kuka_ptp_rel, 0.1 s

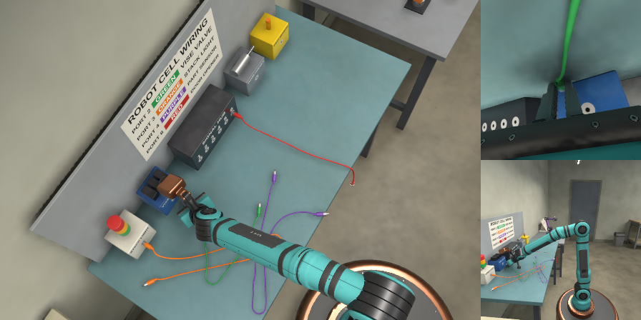R joints 1 1 120 -47 21 60, 762 -72 837, 67 -27 -69, 38 93 0, 13. Camera 236 185 2381, 26 -28 -92, -87 -48 -10

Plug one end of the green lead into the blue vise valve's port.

PTP_REL {A1 0.06, A2 -0.33, A3 0.07, A4 1.13, A5 -0.12, A6 -1.50}
GRIP(0.0)
